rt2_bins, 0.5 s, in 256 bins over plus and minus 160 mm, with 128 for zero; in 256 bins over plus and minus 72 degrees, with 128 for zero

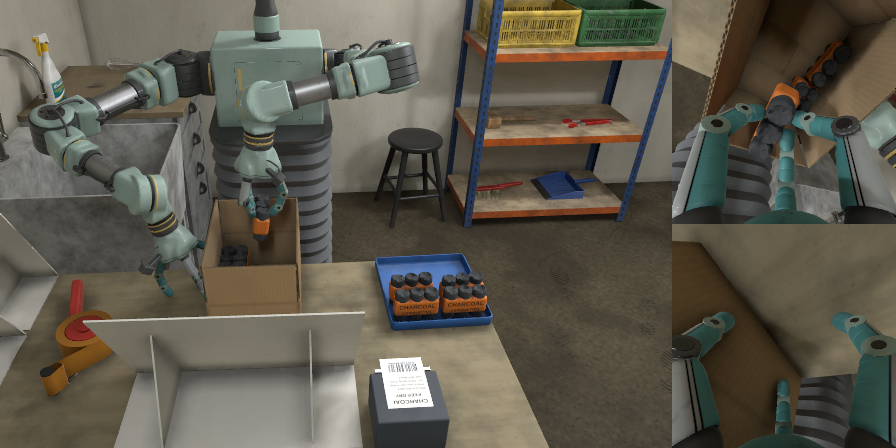R 487 -171 899, 1 31 -95, -88 -45 -16, 119, tips 0 -68 146, 58 34 147, -59 34 147. L 447 -28 1060, 0 -8 -100, 86 -51 4, 26, tips 0 17 144, 26 -17 148, -14 -3 143. Base. Camera 1539 57 1695, -85 7 -53, 7 100 0

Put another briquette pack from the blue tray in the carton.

0 128 128 128 128 128 128 40 128 128 128 128 128 128 128 128 128 127 127 53 124 129 128 234 128 128 128 129 128 128 128 128 128 128 128 128
